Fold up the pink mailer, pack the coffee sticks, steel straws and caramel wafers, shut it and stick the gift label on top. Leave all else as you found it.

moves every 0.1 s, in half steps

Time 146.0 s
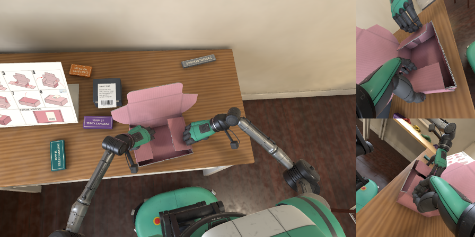C570 R548754310489599490404487477000t517550617i521562622m505560622r488561620l472567609e641717273 L493759308494600504417497445076t514497624i522410625m504401625r488408621l472409609e444708218

Rt498478506i500507503m499509503
Rt500495501i500501501m500506502
Rt502515494i500493499m500501501
Rt504529488i500487497m500498500
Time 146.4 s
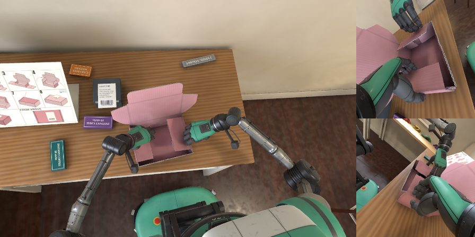C570 R549754310489599490404487477009t516539620i521564622m504562622r488563621l472567609e641716273 L493759308494600504417497445076t514497624i522410625m504401625r488408621l472409609e444708218

Rt503522490m500498500
Rt501510495
Rt500501500i499492499m500502501
Rt499492503i500497501m500504502
Rt499485505i500502502m500506502
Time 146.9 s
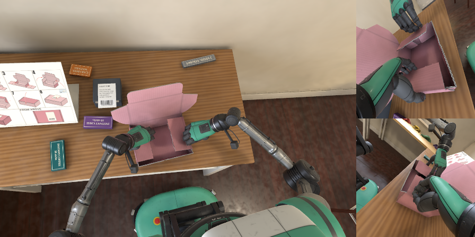C570 R548754310489599490404487477000t517552616i521562622m504560622r488561620l472567609e640717273 L493759308494600504417497445076t514497624i522410625m504401625r488408621l472409609e444708218

Rt498479507i500506503m500508503
Rt499489504i500503502m500507502
Rt501509496i500495500m500502501
Rt503526488i499488497m500498500
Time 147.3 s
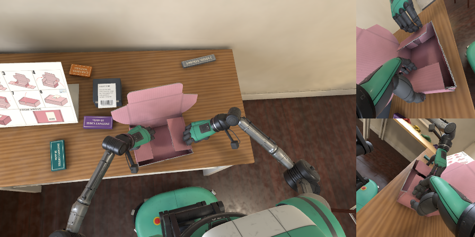C570 R549754310489599490404487477010t516538621i521564622m505562622r488563621l472567609e641716273 L493759308494600504417497445076t514497624i522410625m504401625r488408621l472409609e444708218

hold
Rt502512495
Rt500500501i500492499m500502501
Rt500492504i500497501m500505502
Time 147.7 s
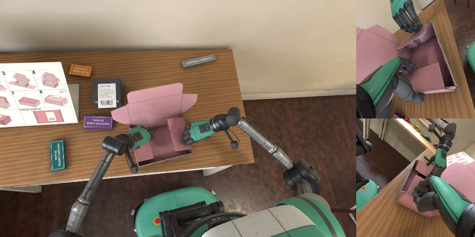C570 R548754310489599490404487477000t517554615i521562622m505559621r488561620l472567609e640717273 L493759308494600504417497445076t514497624i522410625m504401625r488408621l472409609e444708218

Rt499485506i500502503m500507503
Rt498479507i500506503m499509503
Rt499488504i500503502m500507503
Rt501509496i500495500m500502501
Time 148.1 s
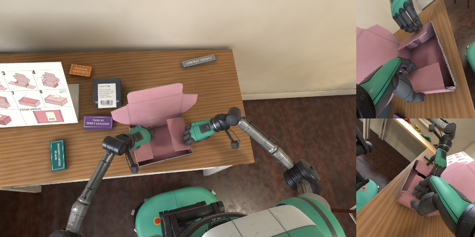C570 R549754310489599490404487477012t515536621i521564623m504563622r488563621l472567609e641716273 L493759308494600504417497445076t514497624i522410625m504401625r488408621l472409609e444708218

Rt504526488i500487497m500498500
Rt503523489
Rt502512494
Rt500503499i499491498
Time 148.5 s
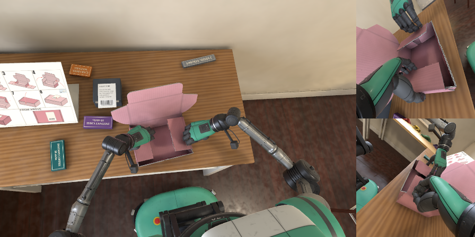C570 R548754310489599490404487477000t517554614i521561622m505560621r488561620l472567609e640717273 L493759308494600504417497445076t514497624i522410625m504401625r488407621l472409609e444708218

R512532503t500499500i499493499m500502501
R513512506500500492500t499489504i500499501m500505502r500507502l500502500
R514488510505502491500t498477507i500506503m500508503r500507501l500504500
R516464517511502491500t498474508i501509504m500510504r500509501l500505500
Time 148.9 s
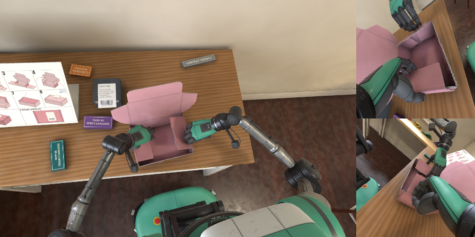C570 R550752312493599492403491478010t516540620i521564624m504565623r488566621l472570609e642716274 L493760308494600504417497445076t515497624i522410625m504401625r488408621l472409609e444708218

R514444525515504492500t499478506i500509503m499508503
R505438533518508495500i500504501m499506502
R489440540520510495500t500496501m500502500
R464446554520514495500
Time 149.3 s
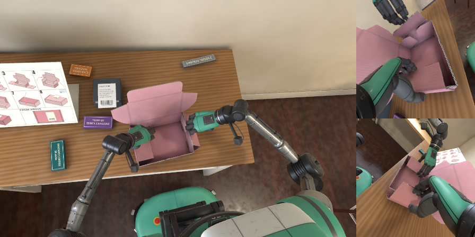C570 R550739320497600506401498483032t515523624i521570626m504571626r488570621l472572609e642711278 L493760308494600504417497445076t515497624i522410625m504401625r488407621l472409609e444708218

R454456552518514497500m500499499
R470476531511508499500m500499500
hold
hold
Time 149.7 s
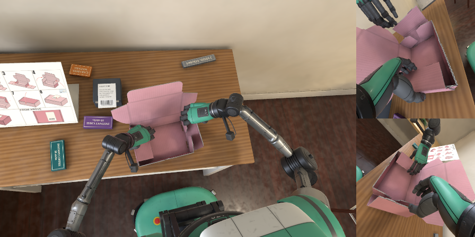C570 R545735326499599512401500488031t515524624i521570626m504570625r488570621l472572609e636710283 L493760308494600504417497445076t515496624i522410625m504401625r488407621l472409609e444708218

hold
hold
hold
R502502499
hold
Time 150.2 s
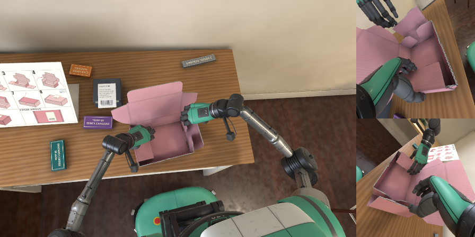C570 R545735326499599513401500488031t515524624i521570626m504570625r488570621l472572609e636710283 L493760308494600504417497445075t515496624i522410625m504401625r488407621l472409609e444708218

R501500498
hold
hold
Rt500499501i500501500
Rt500493501i499508501m500493495r500497499
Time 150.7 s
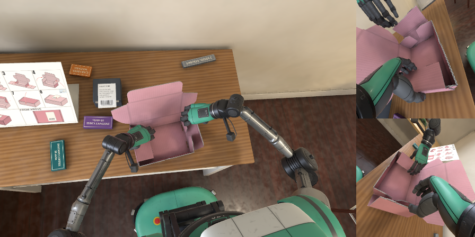C570 R545735326498599513401500488032t515523624i521571626m504570625r488570621l472572609e636710283 L493760308494600504417497445075t515496624i522410625m504401625r488407621l472409609e444708218

Rt499481502i497520501m501481482r501483489l502490497
Rt500472500i495528499m502474462r502471471l506472483
Rt500472498i495527497m502481460r502473455l507467465
Rt501481497m501493469r502488458l504478458
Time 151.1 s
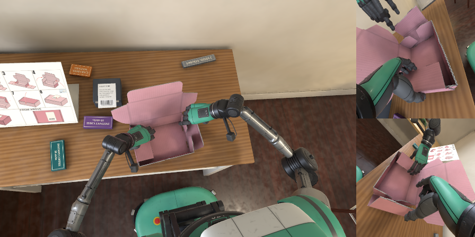C570 R545735326498599513401500488064t515494625i516602625m506543584r490539584l479540584e636710283 L493760308494600504417497445075t515496624i522410625m504401625r488407621l472409609e444708218

Rm501498488r501498474l500494468
Rm500500495r500501493l500500487
Rm500500497r500500498l501500497
Rr500500498l501501498
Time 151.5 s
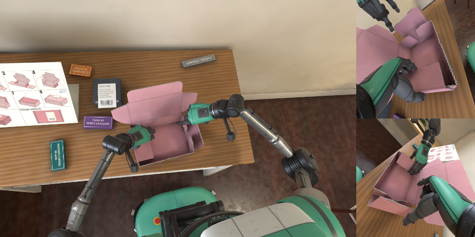C570 R545735326498599513401500488071t515488623i515606624m506543575r490540568l479538562e636710283 L493760308494600504417497445075t515496624i522410625m504401625r488407621l472409609e444708218

Rr500500498l501500498
hold
Rl500500499
hold
Rr500501500
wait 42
R498500501501500498500t500502501i500498501
R498500501501500496500i500495502
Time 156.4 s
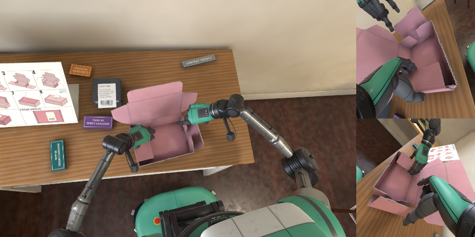C570 R545735326499599513401501488071t515488623i515605624m506543574r490540566l479539560e636710283 L493760308494600504417497445075t515496624i522410625m504401625r488407621l472409609e444708218

R496500501501500496500
R495498503501500496500t500507502i500489503r500500499l500500499
R495498503501498496500t500504501i500498501l500501500
R495500503501498496500t500505502i500497501
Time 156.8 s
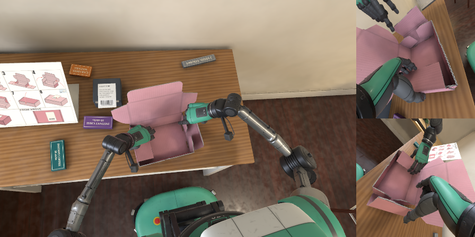C570 R544735326502599513401504488061t516494625i515596627m506543574r490540566l479539559e634709284 L493760308494600504417497445075t515496624i522410625m504401625r488407621l472409609e444708218

R496500501501500496500t500515503i500488502m500500498r500500498l500501498
R496500501501500496500t500502499i500501499m500501500r500500501l500499500
R496500501m500500501r500500501l500499500
R495500503501500496500t500497498i500505498
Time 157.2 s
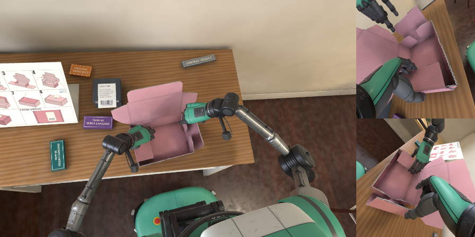C570 R543735327504599514401506487054t516500625i515594627m506544574r490540566l479539559e633709285 L493760308494600504417497445075t515496624i522410625m504401625r488407621l472409609e444708218

R495498503501500496500t499500499i500500499
R493498502501500496500t499504500i500495500
R496500501501500496500t500504500
R496500501t500504498i500494496
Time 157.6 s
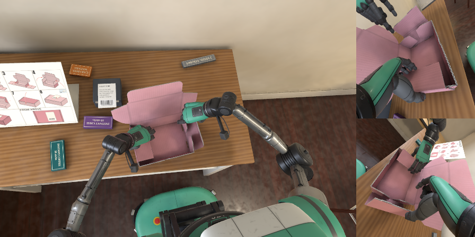C570 R542735327507599515401509487051t515502625i515592626m506543575r490540566l478539559e631708286 L493760308494600504417497445075t515496624i522410625m504401625r488407621l472409609e444708218

R495500503501498496500t500504496i500497497
R495500503t500505493i500495492
R495500503503500497500t500504493i500496492
R496500501501500496500t500505491i500496492
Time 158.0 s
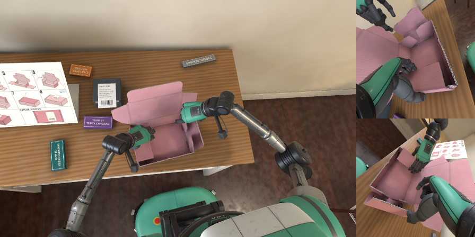C570 R541735328510598516402512487041t515508618i515584618m506543575r490540566l478539559e629708287 L493760308494600504417497445075t515496624i522410625m504401625r488407621l472409609e444708218

R496500501501500496500t500506491i500496492
R495500503501500496500t500506492i500495493
R495500503t501506494i501495494
R495498503501498496500i501495497
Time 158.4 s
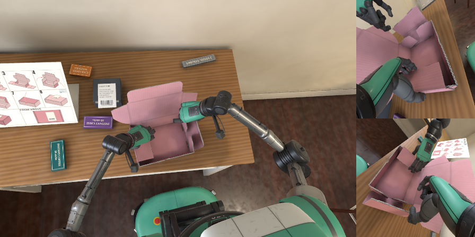C570 R540735328512598516402514487031t516515608i516578609m506543575r490540566l478539559e628707288 L493760308494600504417497445075t515496624i522410625m504401625r488407621l472409609e444708218

R496498501t501504498i501496499
R496500501501500496500t500505499i500495500
R496500501501500496500t500505500i500495500
R495500503501500496500i500495500
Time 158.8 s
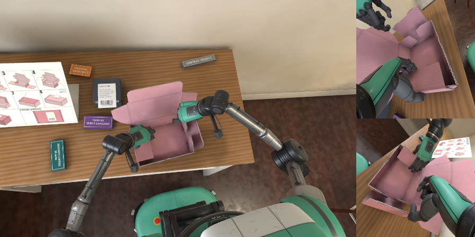C570 R539735328515597517403517486022t516521606i517573608m506543575r490540566l478539559e626706289 L493760308494600504417497445075t515496624i522410625m504401625r488407621l472409609e444708218

R495500503501500496500i501495500
R493504502502500494500t501501500
R493520502505498489500t500501500i500497500
R493540504507498483500t501503500
